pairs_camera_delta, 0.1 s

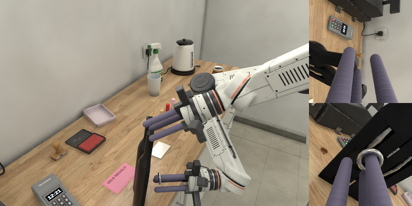R 9 244 706, -99 2 -10, 4 -85 -52, 25. L -9 70 599, -89 40 20, -45 -76 -48, 29. Camera 680, 0 -86 -52

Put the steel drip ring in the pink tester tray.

R: position x=+1 y=-8 z=-5 rotation rx=+0.0 ry=+0.0 rz=-0.1 grip=-4 | L: position x=-1 y=+8 z=+5 rotation rx=-0.1 ry=+0.5 rz=-0.9 grip=-11
